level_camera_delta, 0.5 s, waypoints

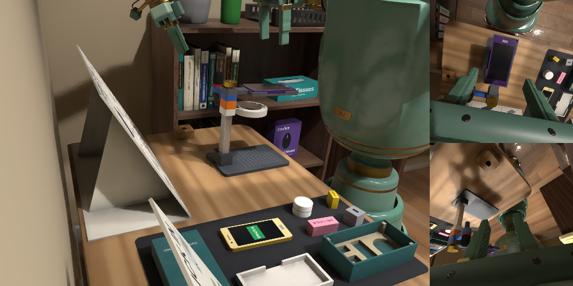R -80 181 994, 46 89 -7, 11 2 99, 36. L 141 116 851, 12 99 5, 41 -1 -91, 70. Base. Camera 432, 2 42 91, 100 -5 0

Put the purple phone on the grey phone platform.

done
